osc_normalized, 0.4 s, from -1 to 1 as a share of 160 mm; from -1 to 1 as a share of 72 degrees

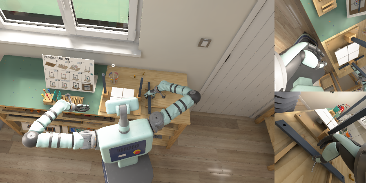R 420 -314 46, -1 0 -100, 29 96 0, 36, tips 12 15 104, 20 64 105, 6 64 105. L 380 201 178, 3 -99 -13, 3 -13 99, 15, tips 12 -25 104, 20 -53 105, 5 -53 105. Base. Camera -348 122 1486, 50 -20 -84, -27 -96 7

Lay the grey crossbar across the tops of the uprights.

[0.006, 0.002, -0.124, 0.004, -0.008, 0.000, 0.12, 0.000, 0.000, 0.000, 0.000, 0.000, 0.000, 0.000, 0.000, 0.000, 0.000, 0.000, 0.000, 0.000, 0.000, 0.000, 0.62, 0.000, 0.000, 0.000, 0.000, 0.000, 0.000, 0.000, 0.000, 0.000, 0.000, 0.000, 0.000]
